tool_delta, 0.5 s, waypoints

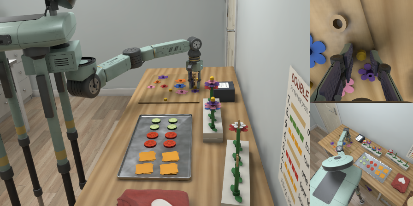R 188 649 1714, 0 100 0, 89 0 -46, 31. Base. Camera 1479, -3 40 92, 100 7 0

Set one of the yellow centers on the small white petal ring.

R500500500500500500478 B500500500
